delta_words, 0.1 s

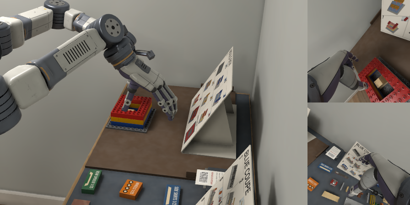R -1 518 978, 0 100 0, 99 0 -17, 96, tips 15 -12 123, 21 106 124, 4 106 125, -13 107 122, -28 104 102. L -58 727 1600, -9 100 3, -39 0 -92, 53, tips 15 -1 125, 15 -94 126, 7 -44 74, -10 -40 66, -21 -39 60. Base. Camera 1742, 1 45 89, 100 -2 0

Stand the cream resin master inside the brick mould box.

R right 0 L right 5 up 46 away 30 tipnear 2 cw 9 tipright 3 open 1t500501500i500499500m500500500r500500500l500500500 B500500500
